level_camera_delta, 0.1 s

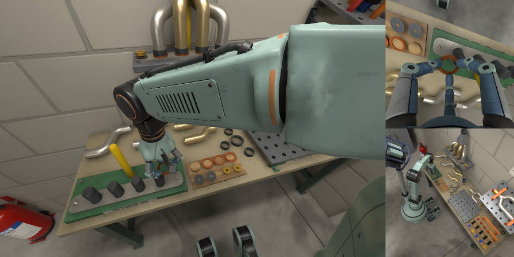R -94 397 234, 1 100 1, -100 1 -5, 32, tips 0 -25 145, 21 11 145, -21 11 145. Base. Head -14 45. Camera 1281, 0 70 71, 100 0 0

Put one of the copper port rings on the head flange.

R483503491500529501485t500503499i494497498m506497498
